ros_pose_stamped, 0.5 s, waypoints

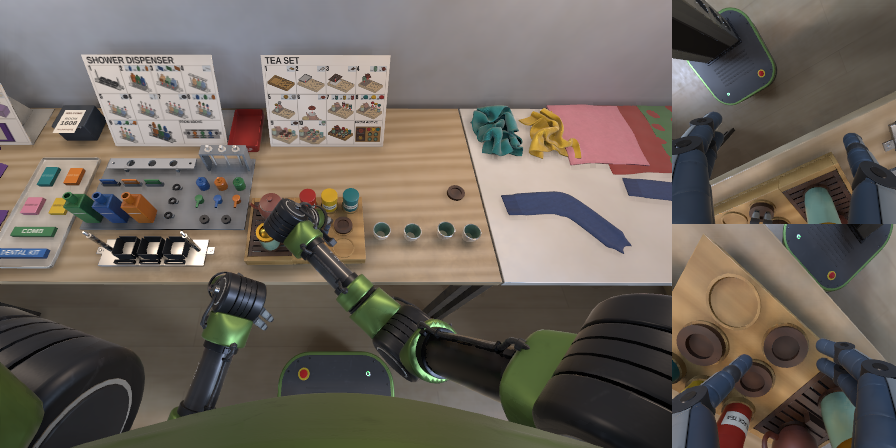R 470 61 881, 0 0 -100, -74 67 0, 70, tips 0 -44 146, 12 43 147, -12 43 146. L 282 230 917, 0 0 -100, 58 82 -1, 126, tips 0 75 145, 12 -74 146, -12 -74 146. Base. Head 0 62. Camera 96 1 1694, 47 0 -88, 0 -100 0
right_pose: {position: {x: 0.4704, y: 0.0606, z: 0.8807}, orientation: {x: -0.407, y: 0.913, z: -0.002, w: 0.000}}
right_gripper: {position: 0.0695}
right_thumb: {thumb_x: 0.0000, thumb_y: -0.0438, thumb_z: 0.1456}
right_index: {index_x: 0.0115, index_y: 0.0426, index_z: 0.1465}
right_middle: {middle_x: -0.0115, middle_y: 0.0431, middle_z: 0.1462}
left_pose: {position: {x: 0.2820, y: 0.2301, z: 0.9168}, orientation: {x: -0.302, y: -0.953, z: 0.002, w: 0.001}}
left_gripper: {position: 0.1261}
left_thumb: {thumb_x: 0.0000, thumb_y: 0.0754, thumb_z: 0.1453}
left_index: {index_x: 0.0115, index_y: -0.0742, index_z: 0.1464}
left_middle: {middle_x: -0.0115, middle_y: -0.0742, middle_z: 0.1464}
base: {forward: 0.0000, left: 0.0000, turn_left: 0.000}
head: {pan: -0.001, tilt: 1.082}

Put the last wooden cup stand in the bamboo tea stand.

right_pose: {position: {x: 0.5335, y: -0.0773, z: 0.9114}, orientation: {x: -0.428, y: 0.904, z: 0.000, w: -0.001}}
right_gripper: {position: 0.0746}
right_thumb: {thumb_x: 0.0000, thumb_y: -0.0461, thumb_z: 0.1455}
right_index: {index_x: 0.0115, index_y: 0.0454, index_z: 0.1464}
right_middle: {middle_x: -0.0115, middle_y: 0.0455, middle_z: 0.1461}
left_pose: {position: {x: 0.2820, y: 0.2298, z: 0.9169}, orientation: {x: -0.302, y: -0.953, z: 0.002, w: 0.001}}
left_thumb: {thumb_x: 0.0000, thumb_y: 0.0761, thumb_z: 0.1451}
left_index: {index_x: 0.0115, index_y: -0.0742, index_z: 0.1465}
left_middle: {middle_x: -0.0115, middle_y: -0.0742, middle_z: 0.1465}
base: {forward: -0.0001, left: -0.0001, turn_left: 0.000}
head: {pan: -0.002, tilt: 1.081}
